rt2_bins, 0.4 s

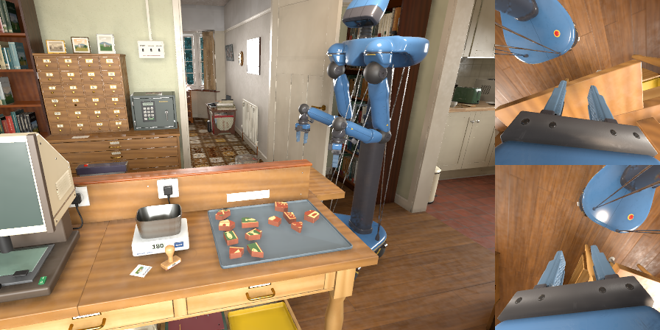R 270 -252 94, 0 0 -100, -57 82 0, 50. L 270 247 95, 0 0 -100, 49 87 0, 42. Base. Camera 1063 1674 642, -19 -92 -34, -98 20 0

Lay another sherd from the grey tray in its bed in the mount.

0 128 128 128 128 128 128 119 128 128 128 128 128 128 141 122 199 123
